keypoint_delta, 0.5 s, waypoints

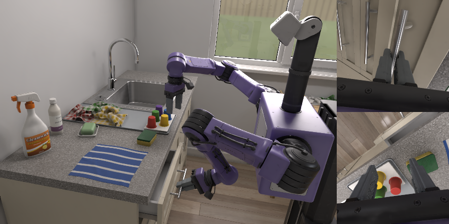R 45 483 1122, 0 100 0, -58 0 -81, 60. L 83 761 922, -85 50 18, -49 -87 10, 12. Base. Camera 1555, 2 41 91, 100 -4 0

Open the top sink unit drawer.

R502499499499500500499500500 L566498486505510499494490501 B499500500
